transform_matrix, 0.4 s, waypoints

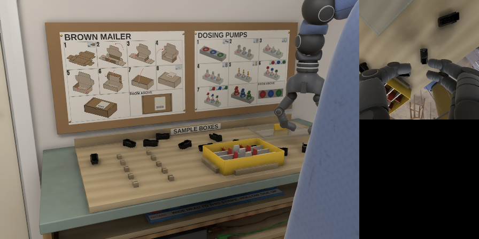R 588 -310 79, 0 1 -100, -80 -60 -1, 34, tips 0 -29 159, 15 28 161, -15 28 160. Base. Camera -125 426 364, 88 -41 -25, -42 -91 -1
matrix: 0.604 -0.797 -0.002 0.588 -0.797 -0.604 0.012 -0.310 -0.011 -0.005 -1.000 0.079; gripper: 0.034; thumb: 0.000 -0.029 0.159; index: 0.015 0.028 0.161; middle: -0.015 0.028 0.160
base: 0.000 0.000 0.000

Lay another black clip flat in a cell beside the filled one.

matrix: 0.674 -0.738 -0.003 0.583 -0.738 -0.674 0.008 -0.327 -0.008 -0.003 -1.000 0.045
